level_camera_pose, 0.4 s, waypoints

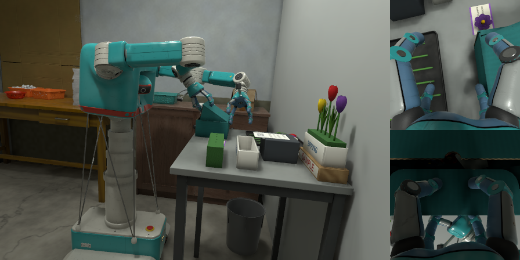R 65 140 1189, 62 77 -11, 66 -45 60, 55, tips 0 -33 123, 34 0 124, 0 35 123, -35 0 123. L 211 167 1114, -10 73 -68, -88 -39 -29, 110, tips 0 61 123, 62 0 123, 0 -62 123, -61 0 123. Base. Camera 1043, 1 21 98, 100 -6 0
R516535547562577489566455560055t500500500i500500500m500500500r500500500 L553542528490573432412461471110t500500500i500500500m500500500r500500500 B500500500

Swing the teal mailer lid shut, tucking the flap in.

R515538548563577489566455560052t500501500i497500500m500497499r503500500 Lt500500499
